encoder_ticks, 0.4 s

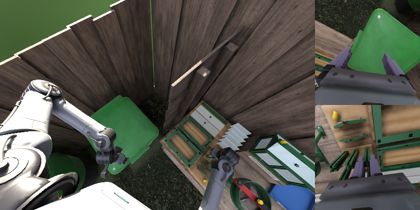R joints -4 -2 7 88 12 -84 -1, 394 -299 133, 0 -1 -100, 32 95 0, 19. L joints 51 57 -120 136 -49 -58 152, 110 230 235, 0 0 -100, 0 100 0, 94. Torso joints 759. Base. Camera 211 28 1019, 35 19 -92, 48 -88 0
1997,2030,2126,3055,2187,1096,2041,19,2630,2697,677,3592,1488,1391,3777,94,759,0,0,2048

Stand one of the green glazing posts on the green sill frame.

1972,2048,2056,3154,2216,1017,2082,0,2630,2698,677,3592,1488,1391,3777,94,759,0,0,2048
